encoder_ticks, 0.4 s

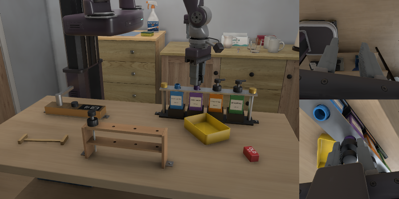R joints 13 40 34 80 0 26 -166, 466 -284 148, 0 0 -100, 45 89 0, 29. L joints 30 24 36 99 0 21 -130, 364 367 202, 0 0 -100, 99 -17 0, 39. Torso joints 845. Base. Camera 555 -1223 453, -25 89 -38, 96 27 -2
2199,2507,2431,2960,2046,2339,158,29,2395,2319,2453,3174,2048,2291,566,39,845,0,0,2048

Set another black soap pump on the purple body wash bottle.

2198,2525,2433,2949,2045,2329,159,24,2395,2319,2453,3174,2048,2291,566,39,845,0,0,2048
